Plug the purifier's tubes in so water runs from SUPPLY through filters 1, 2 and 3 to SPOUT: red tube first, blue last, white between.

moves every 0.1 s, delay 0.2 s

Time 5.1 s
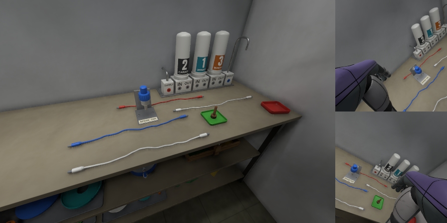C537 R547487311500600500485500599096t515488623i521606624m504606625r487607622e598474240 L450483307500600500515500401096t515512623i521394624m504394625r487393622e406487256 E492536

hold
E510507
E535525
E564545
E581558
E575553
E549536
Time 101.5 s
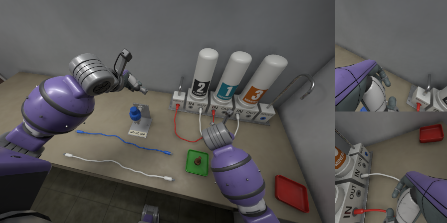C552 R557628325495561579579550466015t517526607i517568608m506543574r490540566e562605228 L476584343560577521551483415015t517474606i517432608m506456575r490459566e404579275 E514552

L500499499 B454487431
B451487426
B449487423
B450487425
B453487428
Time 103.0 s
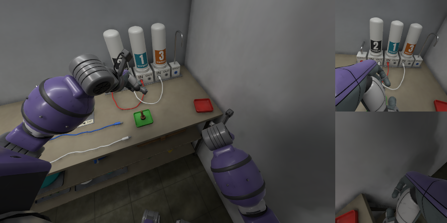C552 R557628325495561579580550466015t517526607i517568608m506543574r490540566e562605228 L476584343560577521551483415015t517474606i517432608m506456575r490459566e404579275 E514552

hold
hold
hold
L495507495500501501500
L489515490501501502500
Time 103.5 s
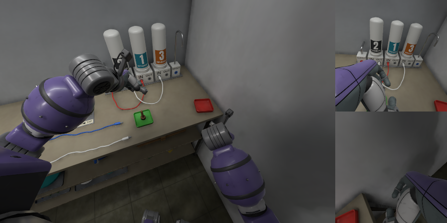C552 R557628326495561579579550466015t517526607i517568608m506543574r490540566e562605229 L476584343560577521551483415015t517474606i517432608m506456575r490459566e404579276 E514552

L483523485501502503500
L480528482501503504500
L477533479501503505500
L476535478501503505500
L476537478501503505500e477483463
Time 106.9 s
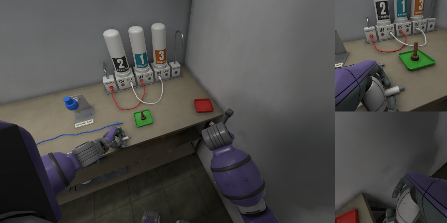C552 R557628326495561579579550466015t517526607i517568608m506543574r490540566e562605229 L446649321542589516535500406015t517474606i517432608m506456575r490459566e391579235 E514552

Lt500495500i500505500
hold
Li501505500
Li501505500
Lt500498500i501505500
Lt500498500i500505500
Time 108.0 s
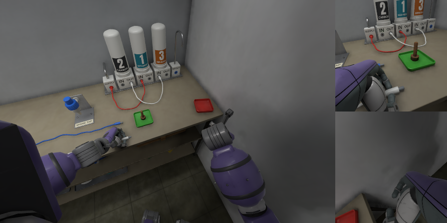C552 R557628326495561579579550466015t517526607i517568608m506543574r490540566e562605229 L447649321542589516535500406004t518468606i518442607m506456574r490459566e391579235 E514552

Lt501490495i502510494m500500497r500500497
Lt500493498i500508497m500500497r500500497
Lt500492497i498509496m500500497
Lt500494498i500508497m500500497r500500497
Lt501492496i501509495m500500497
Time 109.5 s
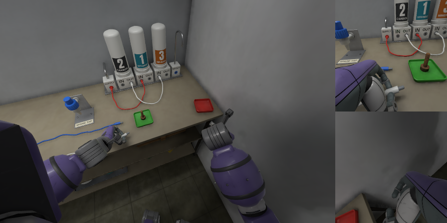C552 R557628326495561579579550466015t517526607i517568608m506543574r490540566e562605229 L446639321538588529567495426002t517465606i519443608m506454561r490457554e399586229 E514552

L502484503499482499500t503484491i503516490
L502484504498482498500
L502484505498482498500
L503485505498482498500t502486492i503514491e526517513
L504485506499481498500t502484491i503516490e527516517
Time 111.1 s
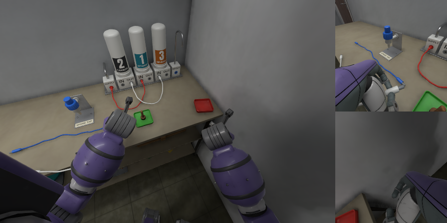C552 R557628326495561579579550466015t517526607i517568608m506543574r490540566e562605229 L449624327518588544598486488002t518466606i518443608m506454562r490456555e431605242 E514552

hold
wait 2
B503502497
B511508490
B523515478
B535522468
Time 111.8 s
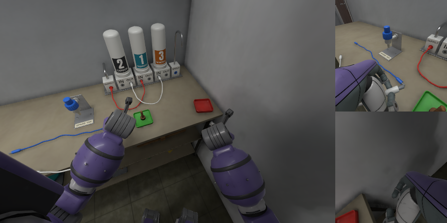C552 R556628326495561579579551467015t517526607i517568608m506543574r490540566e562605229 L448624328517588544598486488002t518466606i518443608m506454562r490456555e430605241 E514552

B544527460
B548529456
B548530455
B544528458
B537523465
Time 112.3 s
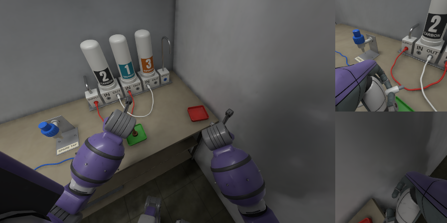C552 R557628326495561579579551466015t517526607i517568608m506543574r490540566e562605229 L448624327518588544598486488002t518466606i518443608m506454562r490456555e431605241 E514552

B528517473
B516510485
hold
L501498496
hold
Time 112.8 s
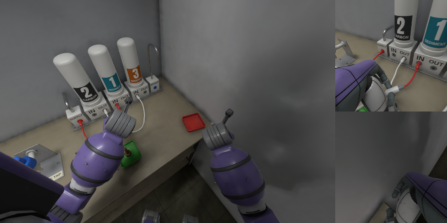C552 R557628325495561579580550466015t517526607i517568608m506543574r490540566e562605228 L448625327518588543598486488002t518466606i518443608m506454562r490456555e431605241 E514552

hold
hold
hold
hold
L501500506500499500500
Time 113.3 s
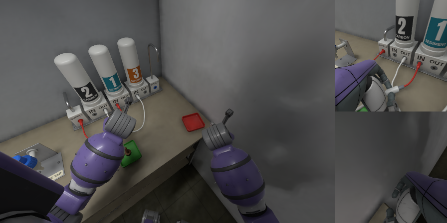C552 R557628326495561579579550466015t517526607i517568608m506543574r490540566e562605229 L449624327518588544598486488002t519466606i518443608m506454562r490456555e431605241 E514552

L502502513500497500500
L503504521499492500500
L504505527499486500500
L504507532499484500500t501484492i503516490
L503509535499483500500e526496538
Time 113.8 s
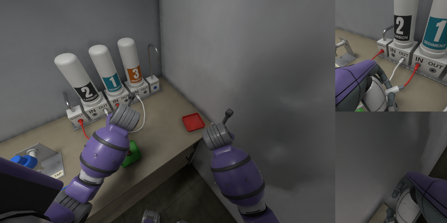C552 R557628326495561579580550466015t517526607i517568608m506543574r490540566e562605229 L449626335513589545599486500002t519466606i518443608m506454562r490456555e438606250 E514552

L501511535499484500500t502481489i504518487
L500512535499484500500t503479487i504521485
L499514535500483500500t504476484i505523482
L498516533500483500500t504474482i506525480
L496517529499484499500t505471479i507526477
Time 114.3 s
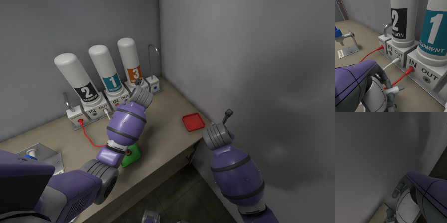C552 R557628326495561579579550466015t517526607i517568608m506543574r490540566e562605229 L449632354499589545594486531001t518465606i519444608m506454562r490456555e452601271 E514552

L494517526499484499500
L493515518499486500500i507527477
L495512512499488500500
L497507506500493500500
hold
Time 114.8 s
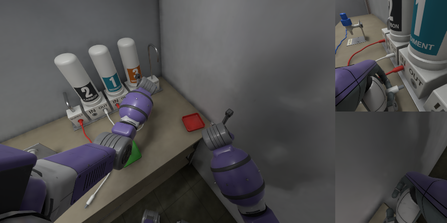C552 R557628326495561579579550466015t517526607i517568608m506543574r490540566e562605229 L446640366487590541582486555001t518465606i518443608m506454562r490456555e460591287 E514552

Lt504475483i506525481
Lt503479486i505522484m500500499r500499499
Lt502483490i504518488m500499498
Lt502487493i503515491m500500499
L500500499r499500500
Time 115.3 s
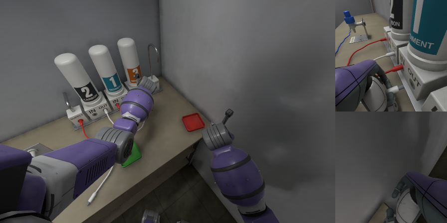C552 R557628326495561579579550466015t517526607i517568608m506543574r490540566e562605229 L446641367487590541581486557001t518465606i519443608m506454561r490456555e460590288 E514552

hold
Lt502486492m500501502r500501501
hold
hold
L496499506497498498500
L492499512495496497500
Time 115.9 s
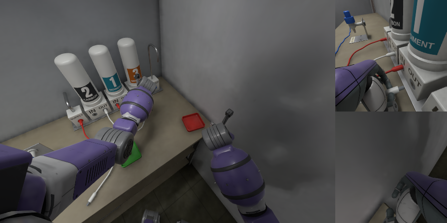C552 R557628326495561579579550466015t517526607i517568608m506543574r490540566e562605229 L446641367487590541581486557001t518466606i519444608m506455562r490457555e460590288 E514552

L493499512t502484491i503516489
L496500507499499499500t502486493i503514491
L497500504
L497499504t502486492
hold
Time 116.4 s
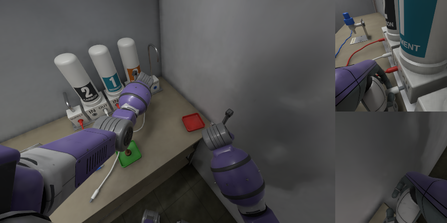C552 R557628326495561579579550466015t517526607i517568608m506543574r490540566e562605229 L443641371488592537579486560001t517466606i518444608m506455563r490457556e460584295 E514552

L499500501
hold
Lt503484492i504516490
L499500501t504480488i505519486
L499500503504499503500t504477485i505522483
L498500506507498505500t505475483i506524481
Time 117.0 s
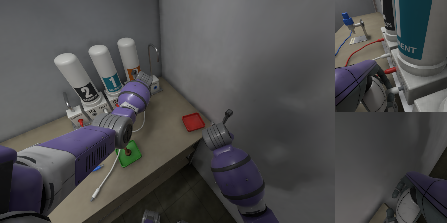C552 R557628326495561579579550466015t517526607i517568608m506543574r490540566e562605229 L442641372488592537579486560001t517466606i518444608m506455563r490457556e460583296 E514552

L497500507508497506500t505472480i507526478
L496498509507497505500t505471479i507527477
L496498509505498503500
L495497510503498502500
L496497512502497501500
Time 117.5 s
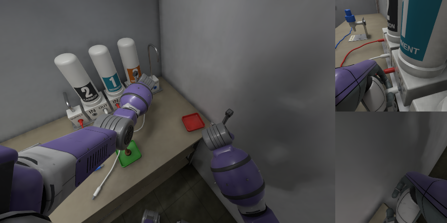C552 R557628326495561579579551466015t517526607i517568608m506543574r490540566e562605229 L442641374479587545577486562000t516464605i518442608m506455563r490457556e461583296 E514552

L496496513
L493497511501501500500
L490497509501503501500
L491497510501502501500t509476482
L494497512501499500500
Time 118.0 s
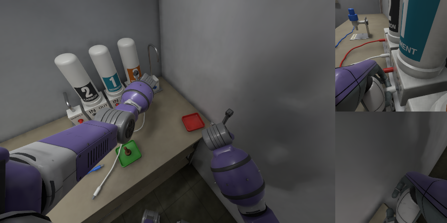C552 R557628326495561579579551466015t517526607i517568608m506543574r490540566e562605230 L441641375477586546576486563000t513461604i518440608m506455563r490457556e461581298 E514552

hold
hold
L494496510
hold
hold
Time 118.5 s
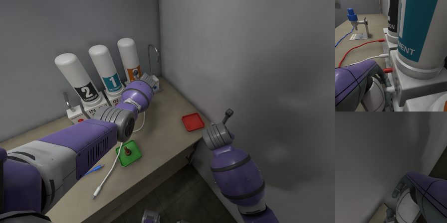C552 R557628326495561579579551466015t517526607i517568608m506543574r490540566e562605230 L441641376477586545575486564000t511461604i518440608m506455563r490457556e461579300 E514552

L495496512501499500500
L496496514501498500500
hold
hold
L492496509501503500500
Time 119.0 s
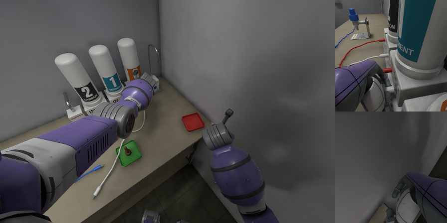C552 R557628326495561579579551466015t517526607i517568608m506543574r490540566e562605230 L441641377475586545574486566000t511460603i518438607m506455563r490457556e462575303 E514552

L488497507501506500500
L488497507501505501500
hold
L492497510501499501500
L494496511500497500500
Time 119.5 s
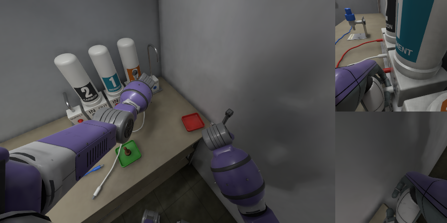C552 R556628326495561579579551466015t517526607i517568608m506543574r490540566e562605229 L440641377478586546577486563000t511460603i518439607m506455563r490457556e460580299 E514552

L494496511
hold
hold
hold
R498496499500496499500 L496497505
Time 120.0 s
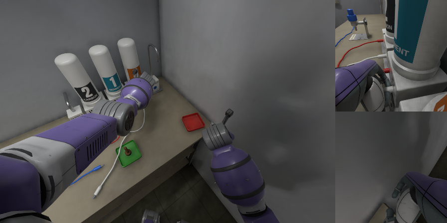C552 R557628326495561579579551466015t517526607i517568608m506543574r490540566e562605229 L440641377476586545575487565000t511460603i518439607m506455563r490457556e462575303 E514552

R496492497500492497500e501501492 L498497503
R493491493500487495500e500502486 L499498501
R489493489500484494500 L500498500t510477484i507529480
R487495486500483493500 L500498500t508484489i505524485m500500503r500501502
R485497484500482493500 L500497500t506495498i502512495m500501506r500503506
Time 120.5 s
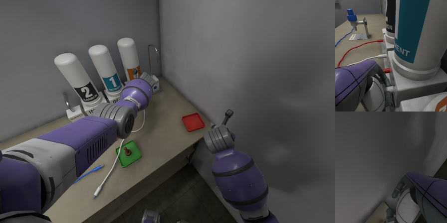C552 R554625323487561578586546478015t517526607i517568608m506543574r490540566e564605224 L440641377476586545575486565000t512461604i518439608m506455563r490457556e461578300 E514552

R485498483501481493500 L501491498t504509502i499495500m500501510r500501507
R485499482501481493500e522493482 L503484495t504513502i499491500m500501508r500500507
R484500482500482494500e522492485 L506483491500502500500t503514502i499490499r500501505
R484501483500482494500 L507488487500506501500t501507500i499494499m500500502
R485501484500482494500 L504489486500511501500t500501500i500499500
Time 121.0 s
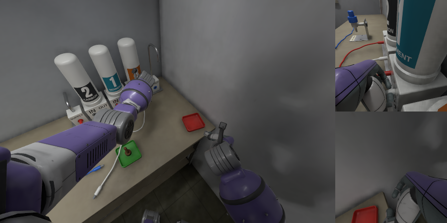C552 R545624313468564570594533512015t517526607i517568608m506543574r490540566e574603214 L441635374477586546576486564014t517474607i517433608m506457573r490459564e461583296 E514552

R485502484500482493500 L501487484500516501500m500500501
R484502483500481493500 L499485483500518502500e478525469
R484502483500482494500 L497485482500519502500
R485502484500482494500 L495484483499519502500
R485502484500482493500e518489496 L493484484500519502500
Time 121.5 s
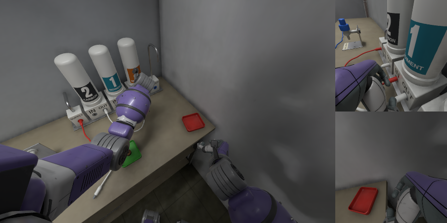C552 R537625304456569558589523540015t517526607i517568608m506543574r490540566e583598208 L442629367487585551589488543016t517475607i517432608m506457574r490460566e452596280 E514552

R484503483500482493500e517489498 L492485484500518502500
R484503484500482494500 L491485484500518502500
R484503484500481494500 L490484485500519502500
R484503484500481493500 L488485485499519502500
R484503484500482493500 L488485485499518501500
